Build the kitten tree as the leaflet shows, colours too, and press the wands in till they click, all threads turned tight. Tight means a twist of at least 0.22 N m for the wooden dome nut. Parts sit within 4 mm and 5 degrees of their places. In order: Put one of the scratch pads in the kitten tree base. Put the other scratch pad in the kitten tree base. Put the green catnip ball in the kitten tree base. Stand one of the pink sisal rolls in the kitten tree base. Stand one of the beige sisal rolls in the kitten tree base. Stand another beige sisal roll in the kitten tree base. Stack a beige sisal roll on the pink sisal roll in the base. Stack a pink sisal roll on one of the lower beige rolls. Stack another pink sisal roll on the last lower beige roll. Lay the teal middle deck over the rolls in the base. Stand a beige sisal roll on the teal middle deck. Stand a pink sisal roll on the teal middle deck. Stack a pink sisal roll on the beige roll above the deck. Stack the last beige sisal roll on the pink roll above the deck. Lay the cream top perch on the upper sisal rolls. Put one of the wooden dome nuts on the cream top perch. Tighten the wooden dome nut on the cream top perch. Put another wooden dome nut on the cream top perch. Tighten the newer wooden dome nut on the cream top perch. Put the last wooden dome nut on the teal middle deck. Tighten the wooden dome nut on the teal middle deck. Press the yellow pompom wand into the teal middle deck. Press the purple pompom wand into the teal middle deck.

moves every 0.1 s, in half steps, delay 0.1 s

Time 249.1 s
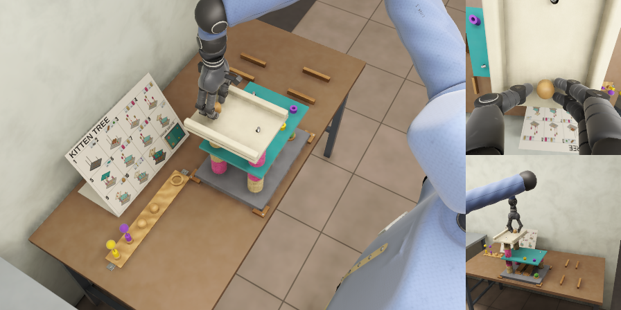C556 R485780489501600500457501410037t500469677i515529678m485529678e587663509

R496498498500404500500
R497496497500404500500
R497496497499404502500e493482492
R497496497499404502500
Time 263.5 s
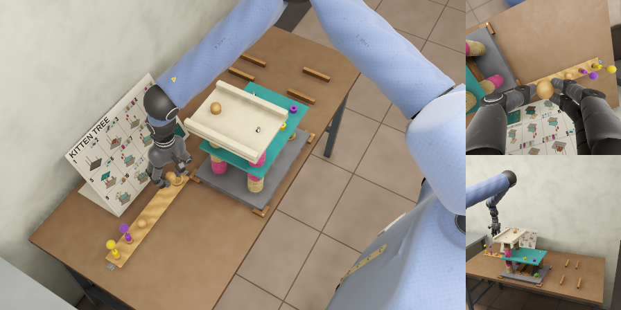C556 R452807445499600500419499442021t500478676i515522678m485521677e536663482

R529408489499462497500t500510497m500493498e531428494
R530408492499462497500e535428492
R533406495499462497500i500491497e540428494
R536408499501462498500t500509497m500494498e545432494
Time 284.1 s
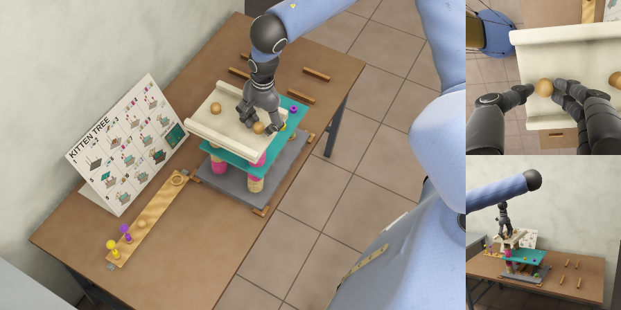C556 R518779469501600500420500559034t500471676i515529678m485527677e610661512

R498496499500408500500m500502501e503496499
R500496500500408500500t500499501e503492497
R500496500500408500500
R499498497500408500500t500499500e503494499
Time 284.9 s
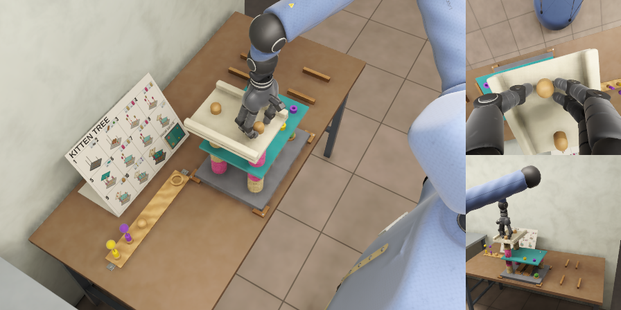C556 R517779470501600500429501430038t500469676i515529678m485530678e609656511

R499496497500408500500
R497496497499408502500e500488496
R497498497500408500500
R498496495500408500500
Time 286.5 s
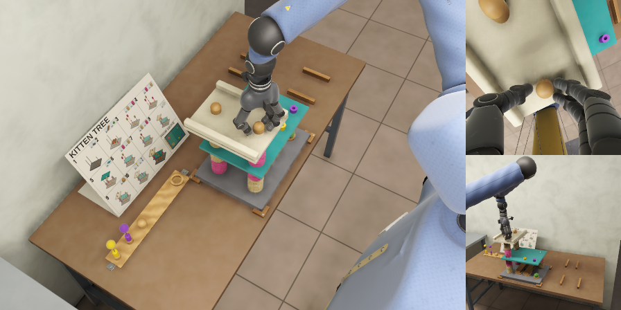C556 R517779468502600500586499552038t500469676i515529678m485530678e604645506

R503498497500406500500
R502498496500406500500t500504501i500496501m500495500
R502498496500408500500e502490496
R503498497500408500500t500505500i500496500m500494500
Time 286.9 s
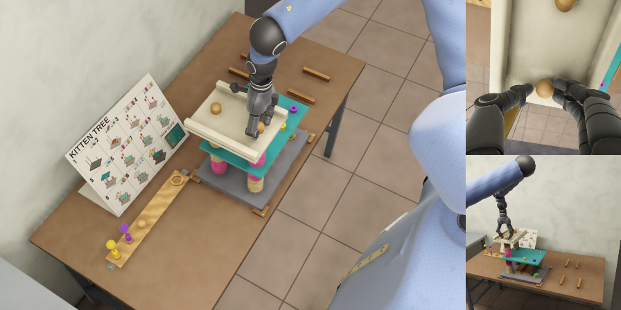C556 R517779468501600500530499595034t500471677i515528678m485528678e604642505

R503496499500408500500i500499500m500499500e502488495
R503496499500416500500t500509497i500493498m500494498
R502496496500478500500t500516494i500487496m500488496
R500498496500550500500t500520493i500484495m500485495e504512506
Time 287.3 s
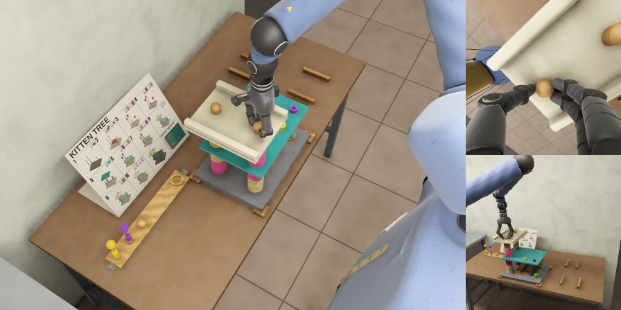C556 R518779468501600501470500595025t500476676i515524678m485523678e604638503

R497498497500586500500t500517494m500488496
R497496497500594500500m500490497
R497496497500594500500t500514495i500488496m500491497e503516508
R496496498503594499500t500513496i500489497m500492498
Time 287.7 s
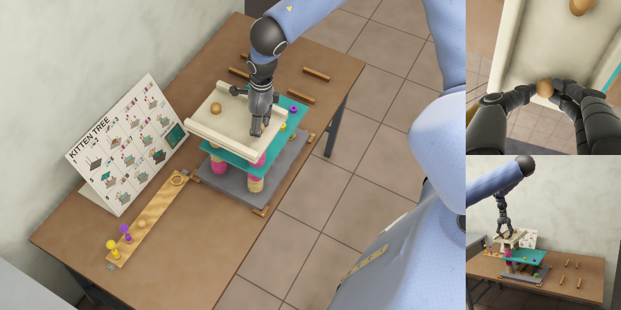C556 R517779468501600500532500595021t500478676i515523678m485520677e605642505

R496496498503594499500t500511496i500490497m500494498
R498496499500594500500i500491497e507518508
R498496499500596500500t500509497i500492498m500495499
R498496499503598499500
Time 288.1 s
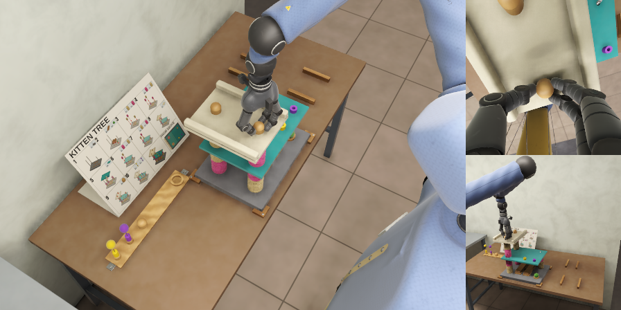C556 R517779468501600500587499550022t500477676i515522678m485520677e605644506

R500496500503598499500t500508497i500493498m500496499e505520509
R500498500500596500500e508514506
R500498500500596500500t500507498i500494498m500497499
R500496500501598498500t500506498
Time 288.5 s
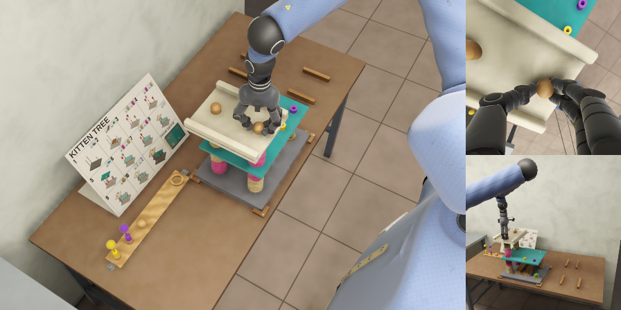C556 R516779469501600500598499478022t500477676i515523678m485521678e605647507

R500496500501598498500e506516507
R502498501502596501500i500495498
R503496499502598501500e510516507
R503496499501596498500
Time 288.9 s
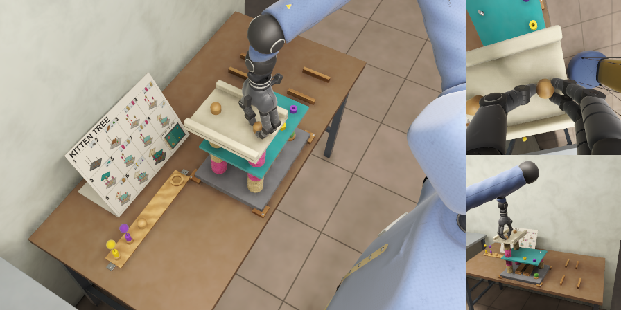C556 R516780469501600500557499418022t500477676i515523678m485521678e607651509

R503498499501594498500e506516507
R503496499500592500500
R503496499502592501500t500507498i500493498m500495499e510516507
R503496497501592498500
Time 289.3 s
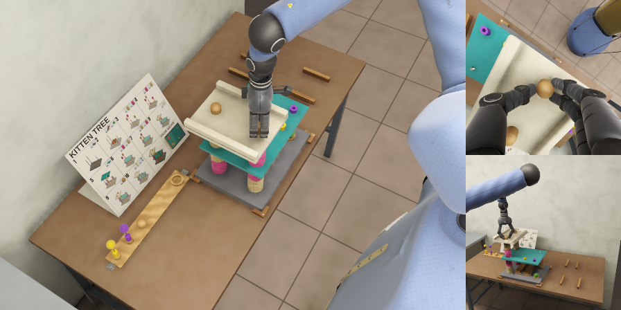C556 R517780470501600499488500401023t500477676i515523678m485522678e608654510

R502496496501592498500m500495498e505512504
R502496496500594500500t500506498
R502496496502592501500i500494498e508514506
R502496496501592498500m500496499
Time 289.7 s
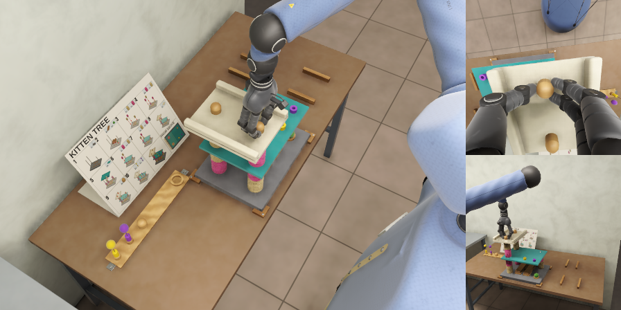C556 R517780470501600500427500432022t500477676i515523678m485521678e609656511

R502496496501592498500e505510504
R502496496500592500500
R502496496502594501500e508516506
R502496496500592500500t500506498e505514504
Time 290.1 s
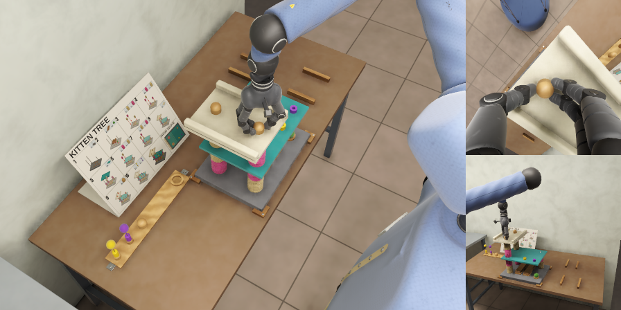C556 R518780469501600500400501496022t500477676i515523678m485521678e609659512

R500496496500592500500t500503499i500497499m500498499
R500496496500592500500t500499500i500501500m500501500e504510502
R500496496500576500500t500499500i500502500m500502500
R500496496500538500500t500498500i500503500m500503500
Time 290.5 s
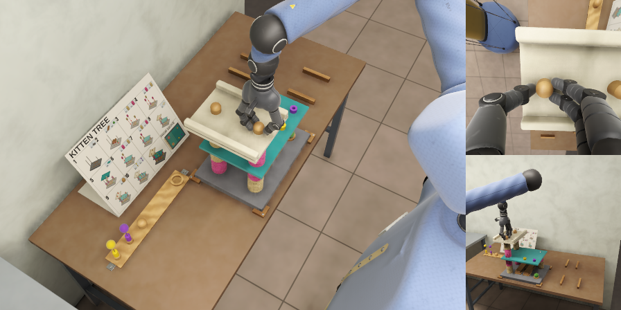C556 R518780469501600500420501560025t500475677i515524678m485522678e610661512

Rt500497500i500504500m500505500
Rt500495500i500505500m500506500
Rt500495500
R502498496500498500500t500497500i500502500
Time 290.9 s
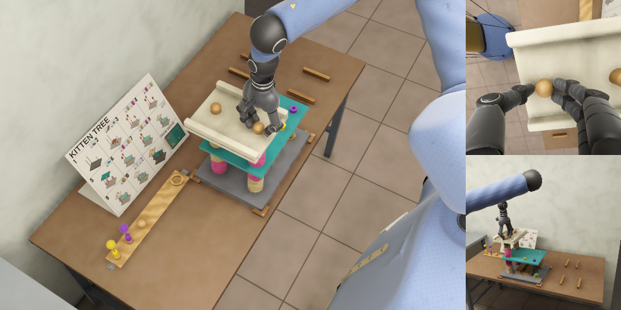C556 R518780469501600500427501568034t500471677i515529678m485527678e610661512

R501498498500468500500
R501498498500430500500m500501500e501496498
R501498498500412500500
R499496497500408500500e501492498
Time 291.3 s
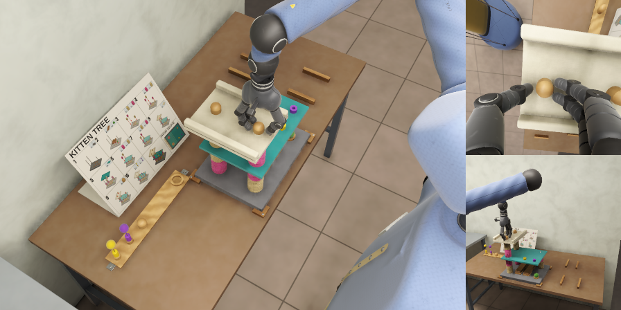C556 R518780469501600500408501539038t500469677i515530678m485529678e610660512

R498496499500408500500
R498496499502406501500e503492499
R500498500500406500500
R498496499500408500500e501494498
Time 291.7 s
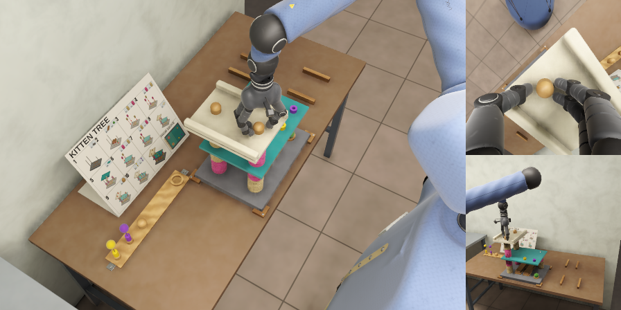C556 R518780469501600500405501469038t500469677i515530678m485529678e609658512

R496498498500410500500
R497498497500406500500e501492498
R499498497500408500500
R497496497500408500500e501490498
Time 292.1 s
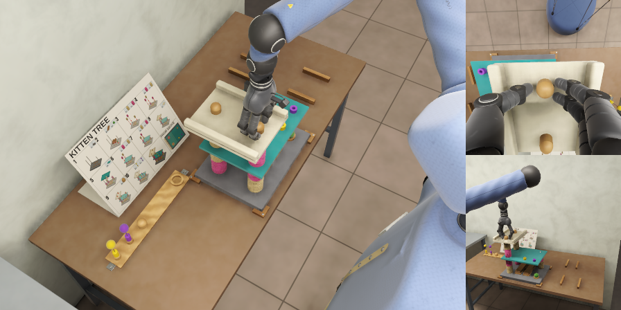C556 R517780470501600500448501415038t500469677i515530678m485529678e608656511

R497496497499408502500
R498496495500408500500e499490497
R500498496500408500500
R498496495500408500500e497488497
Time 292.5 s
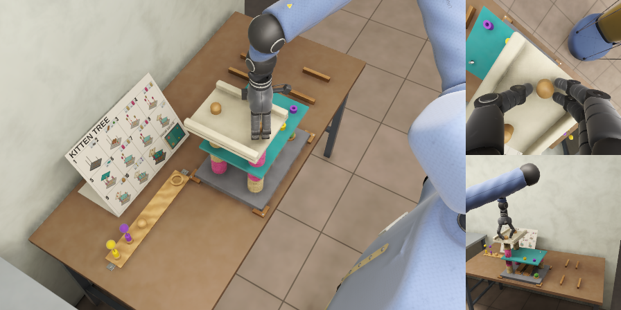C556 R517780469501600500516500401038t500469677i515530678m485529678e607653510

R498498495500406500500
R498498495500404500500e497490497
R501498494499404502500
R501496494499404502500e501486494
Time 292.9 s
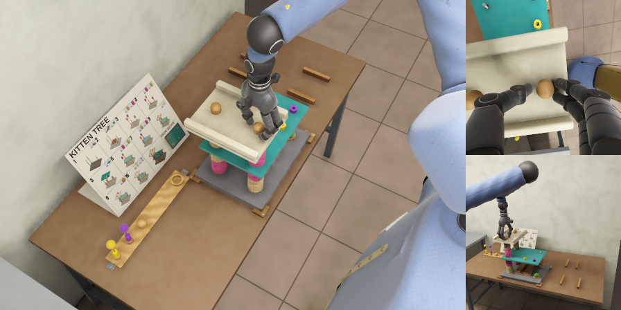C556 R516780469502600500578499437038t500469677i515530678m485529678e606650509

R501496494500404500500
R501496494500402500500
R502498495500404500500e501492498
R502498496500404500500
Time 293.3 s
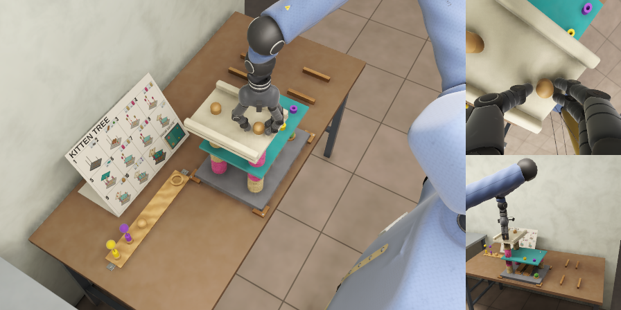C556 R516780468502600500600498506038t500469677i515530678m485529678e605647507

R502496495499402502500e501488494
R502496495499402502500
R503496497500406500500
R502498496500408500500t500502500i500498500m500499500e500490496
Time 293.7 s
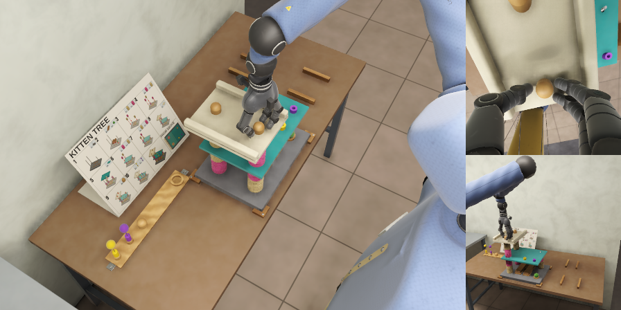C556 R517780468501600500570499572038t500469677i515530678m485529678e605644506

R502498496500408500500t500505500i500495500m500496500
R502496496500408500500t500505500i500495500
R503496497500408500500t500505500i500495500m500496500e503490497
R503498499500408500500t500504500i500495500m500496500
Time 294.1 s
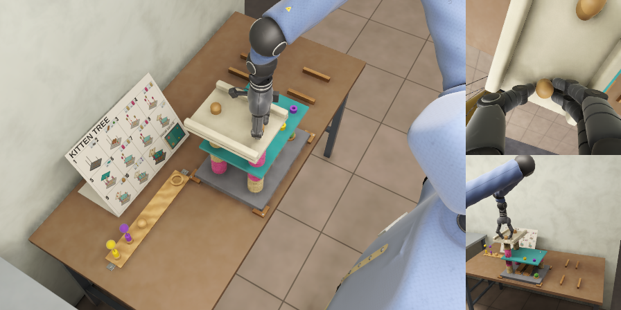C556 R517780468501600501506499600030t500474677i515526678m485526678e604641504

R501498498500436500500t500501500i500499500m500500501
R502498496500510500500t500507497i500495498m500496499e504504502
R500498496500570500500t500515494i500489496m500490497e506512507
R497498497500590500500t500517493i500487495m500488495
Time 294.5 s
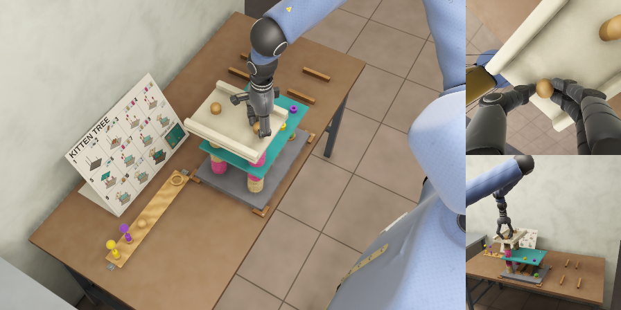C556 R517780468501600501487500599024t500476676i515523678m485523678e604639503

R499496497500594500500t500514495i500488496m500492497e505518509
R499496497500594500500t500514495i500488496
R497496497502594501500m500493498
R499494497503594499500e504514506
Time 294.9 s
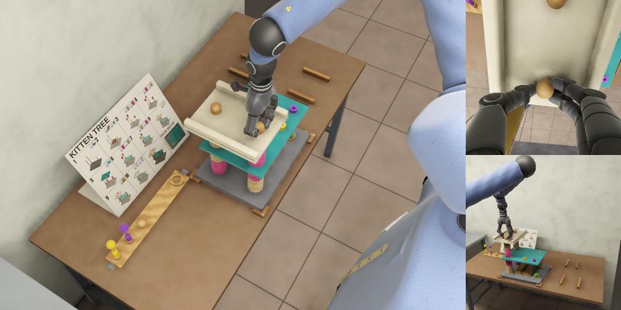C556 R517780468501600500555499583021t500477676i515522677m485520677e604643505

R498496499501594498500i500489497
R498496499500596500500e506516507
R498494499500598500500
R500496500500598500500t500513496m500494498e507518508
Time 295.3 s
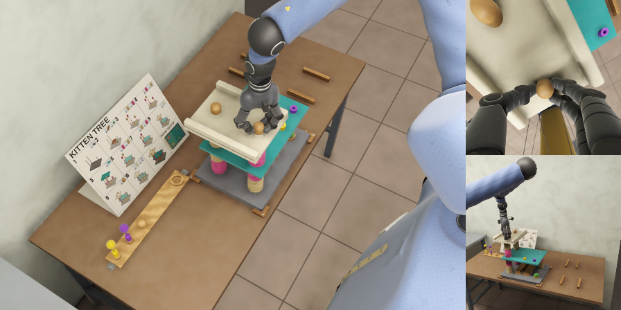C556 R516780468501600500597499526021t500478676i515522678m485521677e605646506

R500496500500598500500t500512496i500490497
R500496500503598499500t500511496m500495498
R500496500501596498500i500491497e506514507
R500496500500596500500t500510497m500496499
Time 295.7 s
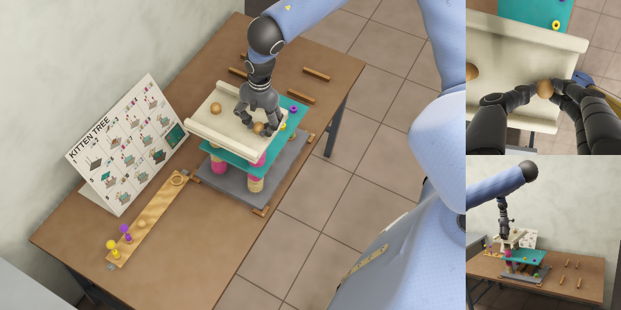C556 R516780469501600500588499453021t500478676i515522678m485521677e606649508

R503496499502598501500t500509497i500492497e510516507
R503496499501598498500
R503496499501596498500e507516508
R503496499500592500500i500492498
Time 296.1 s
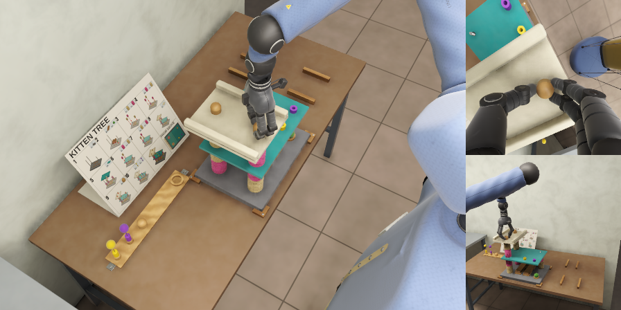C556 R516780469502600500534499406022t500478676i515523678m485521677e607652509

R503496499502592501500e510516507
R503496497502592501500
R502496496501592498500t500508497e506512505
R502496496500594500500
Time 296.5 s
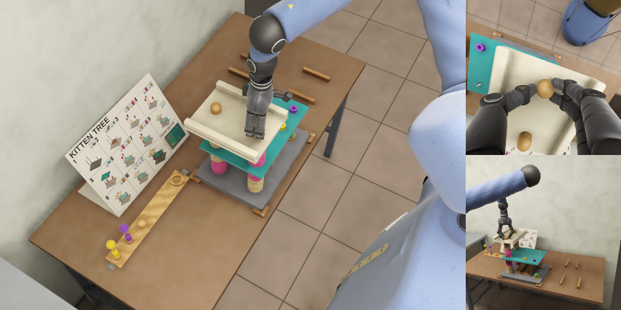C556 R517780470501600500465500406022t500478676i515523678m485522677e608655511

R502496496500594500500t500507498m500496499e507510503
R502496496500592500500i500492498
R502496496501592498500
R502496496501594498500t500507498i500493498m500497499e505512504
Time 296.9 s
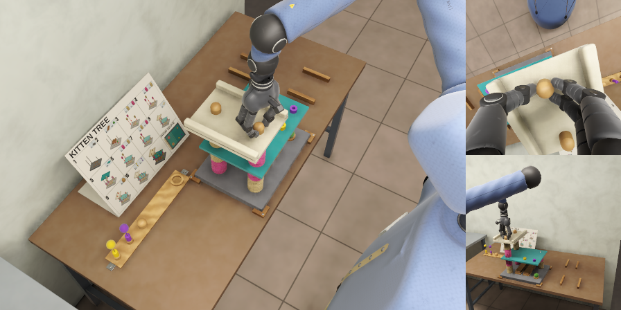C556 R517780469501600500412500452022t500477676i515523678m485521677e609657511

R502496496500592500500t500506498i500494498m500498499
R502496496502592501500t500505498i500495498
R502496496503592499500t500504499i500496499m500499500e502514505
R500496496501592498500t500501500i500499500m500499500e501506503
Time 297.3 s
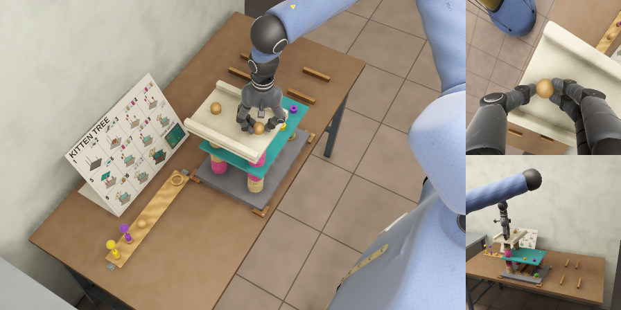C556 R518780469501600500402501521023t500477676i515523678m485522677e610660512

R500496496500590500500t500499500i500501500m500501500
R500496496500560500500t500498500i500502500m500502500
R502498496500524500500t500497500i500503500m500504500
Rt500496500i500504500m500505500
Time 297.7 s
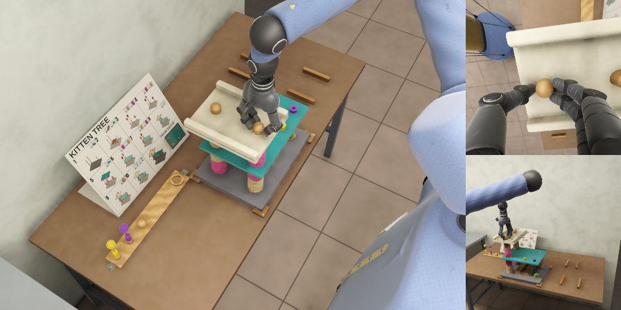C556 R518780469501600500427501568027t500475677i515525678m485523678e610662513

Rt500495499i500505499m500505500
hold
R499496497500484500500t500498500i500502500
R499498497500448500500m500502500e501494498
